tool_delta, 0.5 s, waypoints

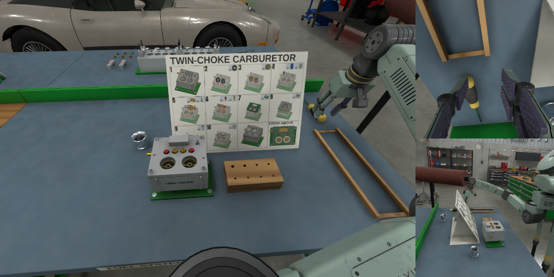R 404 363 501, 1 96 29, -100 -1 8, 47. Base. Head 13 45. Camera 1317, 0 70 71, 100 0 0

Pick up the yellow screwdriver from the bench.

R421464549495494484500 B500500500
